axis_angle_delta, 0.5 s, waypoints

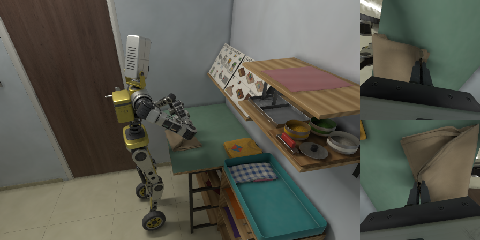R 367 -24 919, 28 0 -96, -96 0 -28, 5. L 358 107 917, 28 1 -96, 96 0 28, 4. Base. Camera -83 -1307 1826, 26 81 -53, 94 -33 -5

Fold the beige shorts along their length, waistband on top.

right position: 2.6 -0.2 -3.9; rotation: 0.01 1.00 -0.05 17.6; gripper: 0.0
left position: 2.8 -0.2 -3.9; rotation: -0.01 1.00 -0.07 17.7; gripper: 0.0
base: 0.0 0.0 0.0
